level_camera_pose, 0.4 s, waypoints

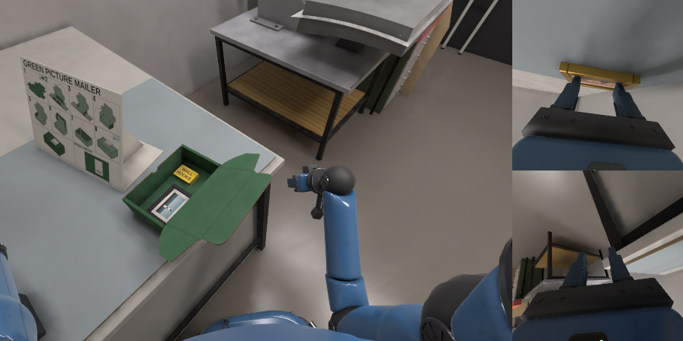R 134 652 438, -26 81 53, -96 -14 -25, 40. L -910 627 354, -67 67 33, -44 0 -90, 60. Base. Camera 663, 0 80 59, 100 0 0
R533663359474581553404486475040 L273657339433567533456500410060 B500500500

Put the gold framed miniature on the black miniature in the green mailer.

L278658336439573530456500410060
